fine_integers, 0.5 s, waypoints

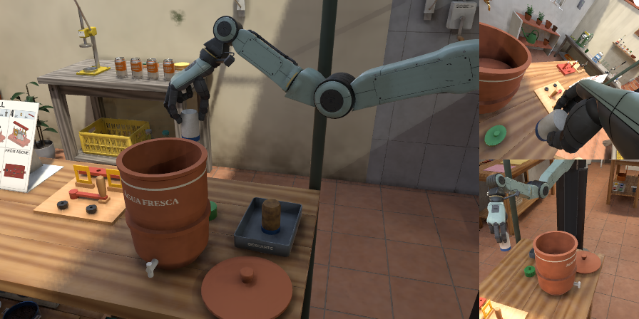R 799 -309 281, 1 -1 -100, 99 13 1, 43, tips 19 22 148, 31 85 150, 7 85 150, -13 52 68. Camera 666 775 681, -1 -89 -45, -100 2 -1
79864,-30895,28111,20611,23563,-20,4336,1916,2241,14849,3065,8457,14986,734,8518,14985,-1330,5177,6770

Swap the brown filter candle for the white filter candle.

81021,-22540,37057,17227,26243,34,2816,2216,5241,14149,2878,6953,14586,712,6928,14481,-1329,5187,6773
